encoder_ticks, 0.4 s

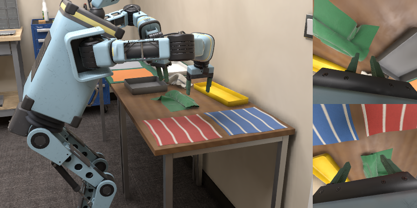R joints 128 37 -105 94 -78 72 -38, 542 -158 878, -1 16 -99, -100 -5 1, 89. L joints 134 26 -110 117 -95 73 -65, 458 85 877, 19 2 -98, -41 91 -7, 33. Torso joints 373. Base. Camera -106 -1612 1381, 28 90 -34, 95 -30 -1
3504,2464,848,3123,1162,2867,1615,89,3578,2344,791,3375,962,2873,1312,33,373,0,0,2048

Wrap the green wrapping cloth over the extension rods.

3505,2464,849,3124,1162,2868,1616,89,3558,2250,770,3352,902,2843,1218,30,372,0,0,2048
